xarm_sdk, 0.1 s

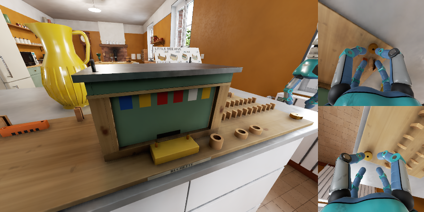R 358 -560 73, 0 -1 -100, 93 -35 0, 42, tips 0 -27 123, 27 0 123, 0 28 123, -27 0 123. L 518 335 64, -1 -1 -100, 21 98 -2, 32, tips 0 22 123, 23 0 123, 0 -23 123, -23 0 123. Base. Head -17 24. Camera 165 -28 209, 87 -27 -41, -30 -96 0
right.set_servo_cartesian([358.1, -560.5, 72.7, 179.8, 0.3, 69.2])
right.set_gripper_position(281)
right.move_thumb(0.0, -27.3, 123.3)
right.move_index(27.5, 0.0, 122.7)
right.move_middle(0.0, 27.8, 123.1)
right.move_ring(-27.5, 0.0, 122.8)
left.set_servo_cartesian([518.3, 334.7, 63.6, -179.1, -0.5, 167.6])
left.set_gripper_position(215)
left.move_thumb(0.0, 22.3, 123.3)
left.move_index(23.1, 0.0, 123.5)
left.move_middle(0.0, -23.0, 123.3)
left.move_ring(-22.9, 0.0, 123.1)
base.move(0.0, 0.0, 0.0)
head.move(-17.2, 24.0)

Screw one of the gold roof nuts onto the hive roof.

right.set_servo_cartesian([354.4, -568.5, 64.4, 179.3, 0.3, 76.7])
right.move_index(26.9, 0.0, 122.6)
right.move_middle(0.0, 27.2, 123.0)
right.move_ring(-27.6, 0.0, 122.8)
left.set_servo_cartesian([518.7, 337.0, 57.2, -180.1, -0.5, 167.2])
left.set_gripper_position(217)
left.move_index(22.8, 0.0, 123.4)
left.move_middle(0.0, -22.7, 123.2)
left.move_ring(-22.8, 0.0, 123.1)
base.move(-0.1, 0.0, 0.0)
head.move(-17.1, 24.0)
